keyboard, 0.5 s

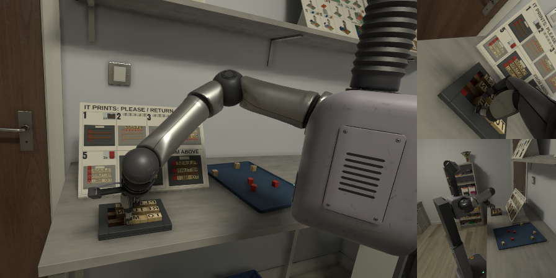R -164 348 555, -1 100 4, -37 -4 93, 8, tips 13 24 104, 13 52 105, 5 38 53, -8 37 47. Base. Camera 379, 2 23 97, 99 -10 0

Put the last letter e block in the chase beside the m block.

> f1 k1 x8 thumb 0 -6 2 index -1 6 2
